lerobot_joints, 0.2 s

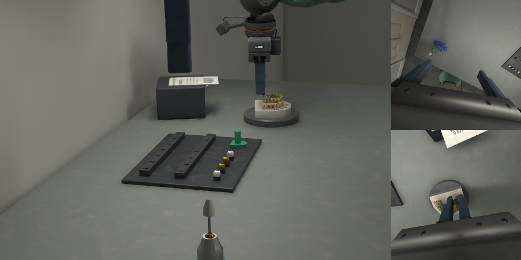R joints -19 91 15 103 87 -86 -159, 610 -720 70, -1 -5 -100, -14 -99 5, 13. L joints 108 33 -90 97 -74 97 -115, 773 72 319, 0 0 -100, 0 -100 0, 110. Torso joints 606. Base. Camera 762 698 437, 0 -95 -31, -100 1 -4
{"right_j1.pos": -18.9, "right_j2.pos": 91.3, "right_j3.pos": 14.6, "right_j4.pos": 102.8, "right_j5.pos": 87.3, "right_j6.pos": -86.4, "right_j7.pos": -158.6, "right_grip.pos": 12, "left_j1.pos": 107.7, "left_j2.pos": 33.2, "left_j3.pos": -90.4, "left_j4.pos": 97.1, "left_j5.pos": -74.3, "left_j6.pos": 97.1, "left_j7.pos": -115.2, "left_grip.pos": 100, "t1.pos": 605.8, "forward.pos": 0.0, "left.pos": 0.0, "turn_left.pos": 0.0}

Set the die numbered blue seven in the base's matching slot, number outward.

{"right_j1.pos": -19.2, "right_j2.pos": 91.3, "right_j3.pos": 14.3, "right_j4.pos": 102.8, "right_j5.pos": 87.4, "right_j6.pos": -86.0, "right_j7.pos": -158.6, "right_grip.pos": 0, "left_j1.pos": 107.7, "left_j2.pos": 33.2, "left_j3.pos": -90.4, "left_j4.pos": 97.1, "left_j5.pos": -74.3, "left_j6.pos": 97.1, "left_j7.pos": -115.2, "left_grip.pos": 100, "t1.pos": 605.8, "forward.pos": 0.0, "left.pos": 0.0, "turn_left.pos": 0.0}
